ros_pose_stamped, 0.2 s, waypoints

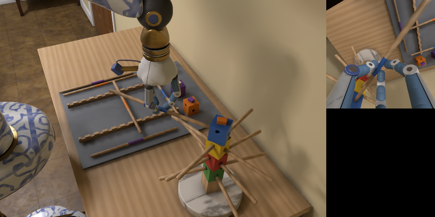R 496 -162 265, 2 -2 -100, 78 62 0, 15, tips 0 -14 148, 13 9 147, -14 9 148. Base. Camera 272 -706 807, 29 67 -68, 92 -40 0
pose: {position: {x: 0.4964, y: -0.1616, z: 0.2652}, orientation: {x: 0.435, y: 0.900, z: -0.006, w: 0.012}}
gripper: {position: 0.0154}
thumb: {thumb_x: 0.0000, thumb_y: -0.0140, thumb_z: 0.1479}
index: {index_x: 0.0135, index_y: 0.0094, index_z: 0.1471}
middle: {middle_x: -0.0139, middle_y: 0.0092, middle_z: 0.1478}
base: {forward: 0.0000, left: 0.0000, turn_left: 0.000}

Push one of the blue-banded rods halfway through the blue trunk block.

pose: {position: {x: 0.5091, y: -0.1784, z: 0.2676}, orientation: {x: 0.435, y: 0.900, z: -0.006, w: 0.012}}
gripper: {position: 0.0123}
thumb: {thumb_x: 0.0000, thumb_y: -0.0117, thumb_z: 0.1471}
index: {index_x: 0.0137, index_y: 0.0077, index_z: 0.1473}
middle: {middle_x: -0.0135, middle_y: 0.0076, middle_z: 0.1473}
base: {forward: 0.0001, left: -0.0002, turn_left: 0.000}
